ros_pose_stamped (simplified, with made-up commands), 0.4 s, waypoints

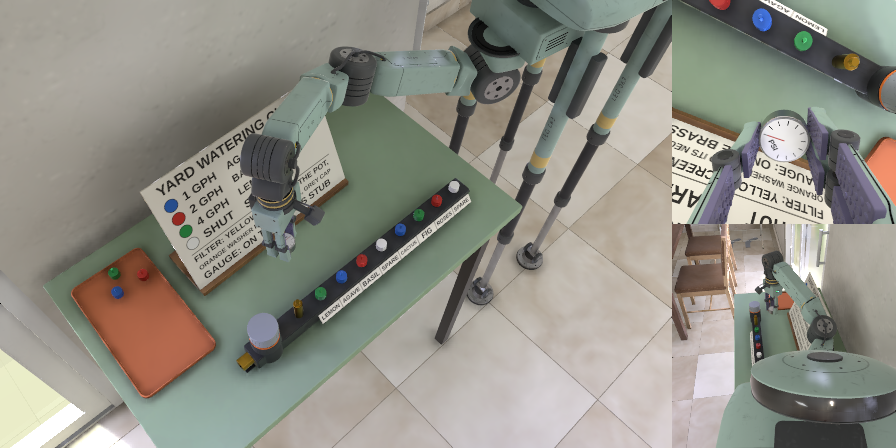R 837 139 175, -2 3 -100, 82 57 0, 38. Base. Camera 1064 680 1160, -28 -45 -85, -85 53 0
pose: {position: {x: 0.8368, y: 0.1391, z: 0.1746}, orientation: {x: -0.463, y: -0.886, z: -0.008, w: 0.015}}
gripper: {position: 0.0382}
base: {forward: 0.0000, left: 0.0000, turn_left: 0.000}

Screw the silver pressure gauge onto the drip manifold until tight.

pose: {position: {x: 0.8480, y: 0.1752, z: 0.1620}, orientation: {x: -0.143, y: -0.990, z: 0.001, w: 0.002}}
gripper: {position: 0.0003}
